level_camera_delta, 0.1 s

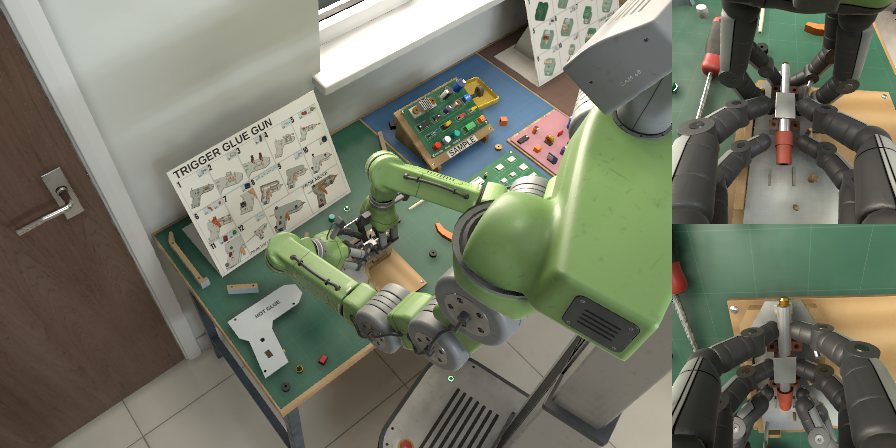R 93 1223 829, -4 100 -4, 61 -1 -79, 5, tips 19 -10 146, 18 11 146, -18 15 145, -18 -15 146. L 53 1210 800, 67 59 46, 61 -7 -79, 21, tips 18 18 147, 18 -18 147, -18 -19 147, -18 20 147. Base. Camera 2009, 0 81 58, 100 0 0

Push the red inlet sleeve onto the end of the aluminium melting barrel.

R500500500500500500495t500516492i499475487m499474487r501526487 L494494495498500497501t500500500i500500500m500501500r500499500 B500500500
